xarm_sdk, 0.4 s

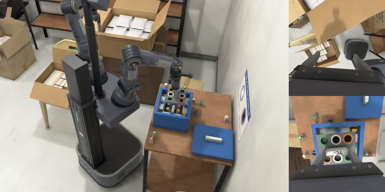R 273 -412 227, 8 -11 -99, -82 -57 0, 69. L 310 455 292, 0 0 -100, 0 -100 0, 110. Base. Camera -754 -1111 1436, 51 48 -72, 71 -71 2
right.set_servo_cartesian([272.8, -411.7, 226.9, -179.9, -7.7, -55.1])
right.set_gripper_position(536)
left.set_servo_cartesian([310.2, 455.4, 292.0, 180.0, 0.1, 0.0])
left.set_gripper_position(850)
base.move(0.0, 0.0, 0.0)

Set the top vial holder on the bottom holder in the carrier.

right.set_servo_cartesian([263.7, -408.4, 167.0, -180.0, -7.7, -57.4])
right.set_gripper_position(466)
left.set_servo_cartesian([310.7, 455.2, 291.9, 180.0, 0.0, 0.0])
